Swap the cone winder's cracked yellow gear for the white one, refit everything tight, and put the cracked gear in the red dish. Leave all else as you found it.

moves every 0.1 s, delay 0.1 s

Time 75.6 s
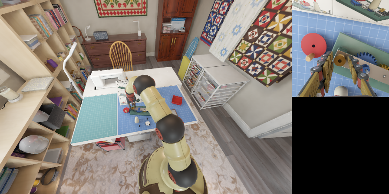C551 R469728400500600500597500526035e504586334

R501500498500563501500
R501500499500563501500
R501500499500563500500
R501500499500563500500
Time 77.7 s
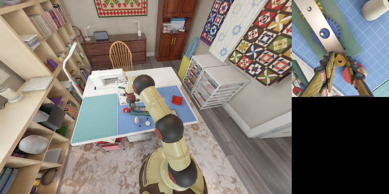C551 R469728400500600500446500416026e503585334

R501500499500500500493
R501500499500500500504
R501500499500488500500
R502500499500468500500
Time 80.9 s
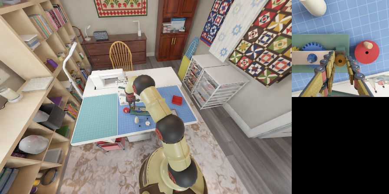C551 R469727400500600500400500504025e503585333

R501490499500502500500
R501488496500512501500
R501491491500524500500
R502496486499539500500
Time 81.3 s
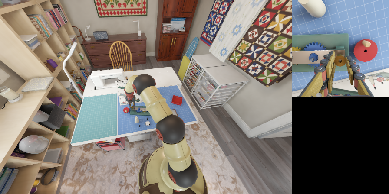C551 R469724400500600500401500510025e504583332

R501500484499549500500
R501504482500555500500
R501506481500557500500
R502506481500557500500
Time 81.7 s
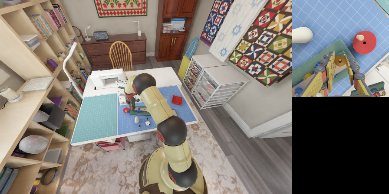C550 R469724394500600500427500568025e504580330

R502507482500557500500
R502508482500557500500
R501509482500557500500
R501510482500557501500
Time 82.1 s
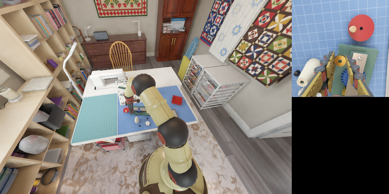C550 R469727387500600500499500600025e503579327

R501512481499557501500
R502513481499556500500
R501514483500553500500
R501515486500543500500
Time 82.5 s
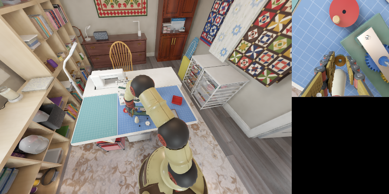C550 R469731380500600500571500570025e502579326

R502516489500532500500
R501514495500517500500
R501512498500506501500
R501508499500501501500
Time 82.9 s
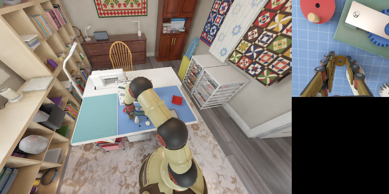C550 R469737376500600500595500530025e500582326

R502506499
R501503499
R501503499
hold
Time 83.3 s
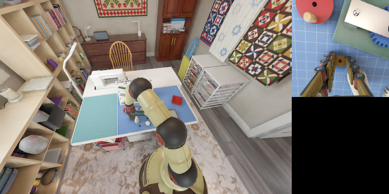C550 R469740375500600500596500529025e499584327

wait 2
R501501500500500500514
R501501500500500500513e496497504
Re496497504
hold
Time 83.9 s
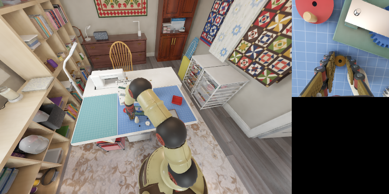C550 R469740376500600500596500529025e499584328

R501500499
hold
hold
hold
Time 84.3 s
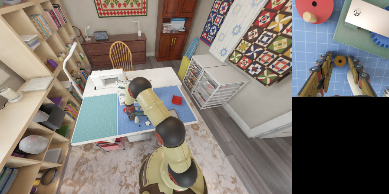C550 R469740375500600500596500529038e499583328

hold
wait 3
R501496500
R501489500
R504479501501505500500
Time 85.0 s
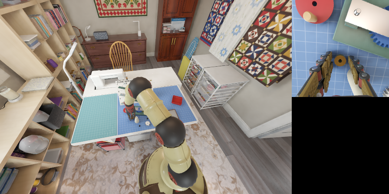C550 R469740375500600500596500529038e499583328

R511469502500512500500
R518464505500522500500
R524464507500530500500
R528468509500536500500
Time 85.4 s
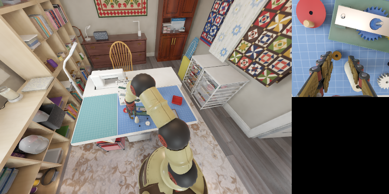C550 R472728377500600500599500514038e504575324

R530471510499539500500
R531474510499541500500
R532477510500541499500
R532478511500542499500
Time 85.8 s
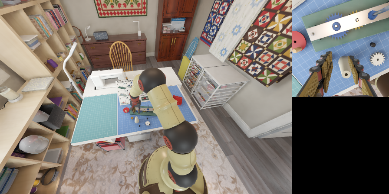C550 R484716380499600500592501461038e513566321

R532480510500542500500
R533482511500543500500
R534484510499543500500
R534485511500544499500
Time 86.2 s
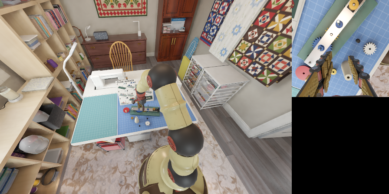C550 R497708385499600500553501415038e521561319

R534487511500544499500
R534491511500544499500
R534494512500545500500
R534499511500545500500
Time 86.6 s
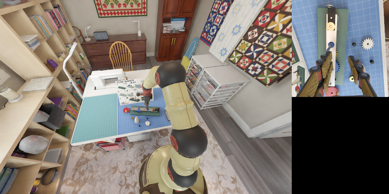C550 R510702389500600500493500400038e529558319

R534504511500545500500
R532514509500541499500
R527525508500535499500
R518530505500524499500
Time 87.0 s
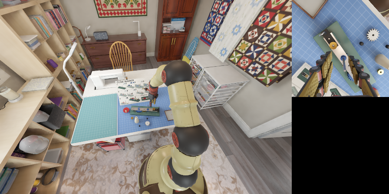C550 R523703394499600500436499423038e535560322

R509527503501513500500
R503518500501505500500
R501509498
hold
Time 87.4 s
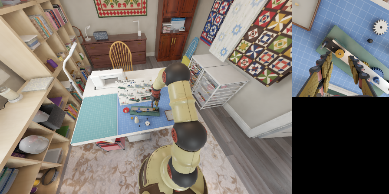C551 R528714395499600500420499441038e536566327

hold
hold
hold
hold
hold
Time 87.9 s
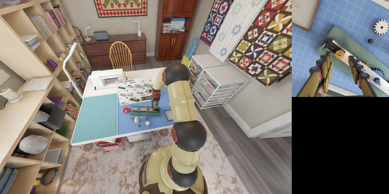C550 R528714395500600500420500440038e536566328

hold
R500508500
R500517500
R500526500
R500528500
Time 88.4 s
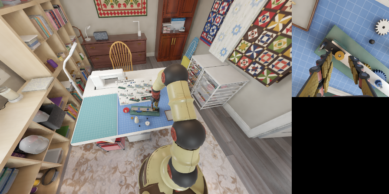C550 R528719396500600500420500440038e536568330

R501523499
R501515499
R501506499
hold
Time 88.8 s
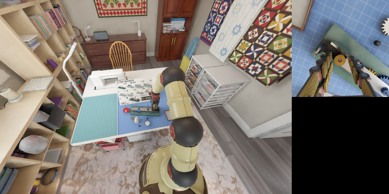C551 R528727396500600500420500440038e536574334

hold
hold
R500501500500500500483
hold
hold
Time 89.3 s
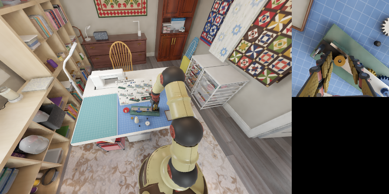C550 R528727396500600500420500440038e536574334

hold
hold
hold
hold
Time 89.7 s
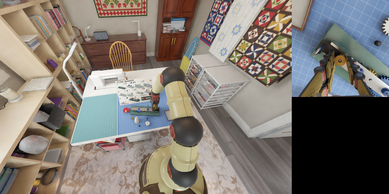C551 R528727396500600500420500440026e535574334

hold
R500500498500496500493
R500500498500479500504
R500500498500459500500
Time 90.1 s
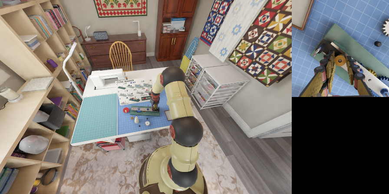C551 R528727396500600500422500437025e535574334

R501500498500444500500
R501500498500438500500
R501500499500437500500
R501500499500437500500
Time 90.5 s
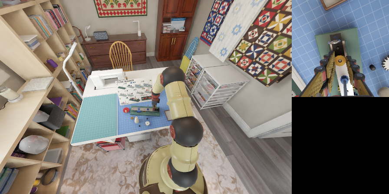C551 R528727395500600500489500401025e536574334

R501500499500436500500
R500500499500436500500
R500500499500437500500
R500500499500437500500
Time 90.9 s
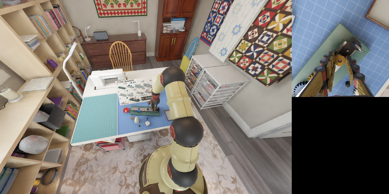C551 R528727396500600500571500430025e536574334

R500500499500437500500
R500500499500437500500
R500500499500437500500
R500500499500437500500
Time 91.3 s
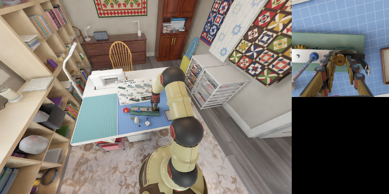C551 R528727396500600500599500511025e536574334

R500500499500436500500
R500500499500436500500
R500500499500437500500
R500500499500437500500
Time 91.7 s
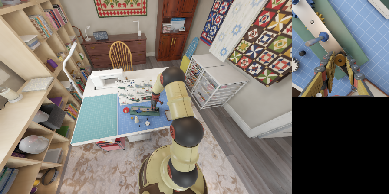C551 R529727396500600500553500585025e536574334

R500500499500437500500
R500500499500437500500
R500500498500437500500
R500500498500437500500
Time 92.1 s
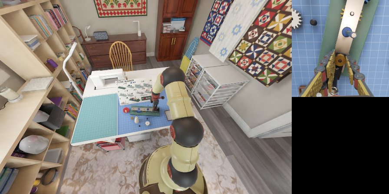C551 R528727396500600500468500595025e536574334

R500500498500440500500
R500500498500447500500
R500500498500467500500
R500500498500487500500
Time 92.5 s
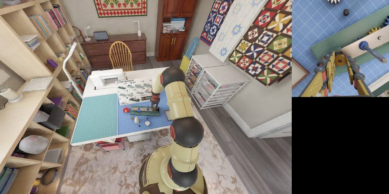C551 R528727396500600500410500544025e536574333

hold
hold
R500500499500500500515
R500500499500500500510
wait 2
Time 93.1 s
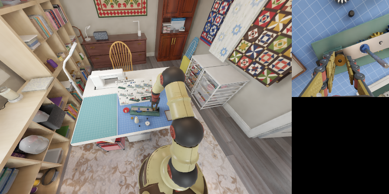C551 R528727396500600500408500539025e536574333

hold
hold
R501501499500504500500
R501501499500522500500
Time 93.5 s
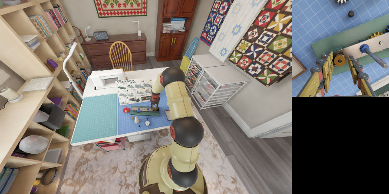C550 R528727396500600500408500539035e536574334

R501501499500541500500
R500500499500555500500
R501500500500561500500
R501500500500563500500
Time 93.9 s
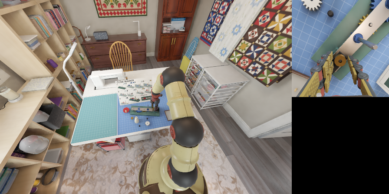C550 R528727396500600500446500584035e536574334

R501501499500563500500
R501501499500563500500
R501501499500563500500
R501500499500563500500
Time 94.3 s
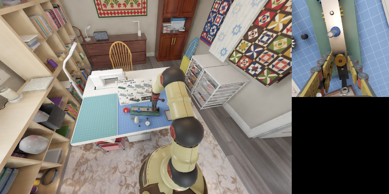C550 R528727396500600500532500595035e536574334

R500500499500563500500
R500500499500563500500
R501501499500563500500
R501501499500563500500
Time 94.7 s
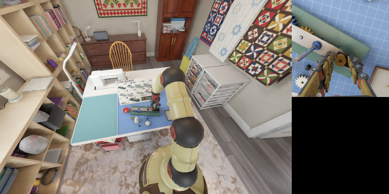C550 R528727396500600500594500534035e536574334

R501500499500563500500
R500500498500563500500
R500500498500563500500
R500501498500564500500
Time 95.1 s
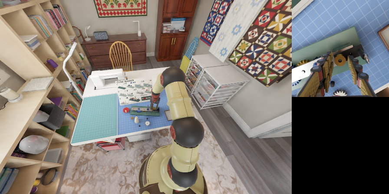C550 R528727396500600500586500448035e536574333

R500501499500564500500
R500501499500563500500
R500500499500563500500
R500500500501563500500
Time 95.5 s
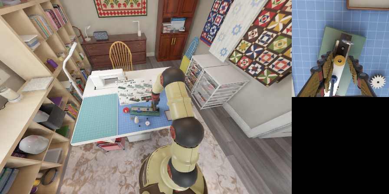C550 R528727395500600500513500401035e536575333

R500500500501562500500
R500500499500559500500
R500500499500553500500
R500501499500533500500
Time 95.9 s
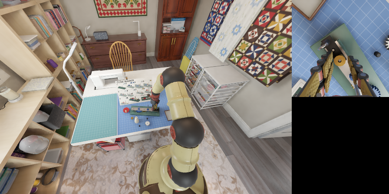C550 R528727396500600500433500425035e536574333

R500501499500513500500
hold
hold
R501500499501500500486
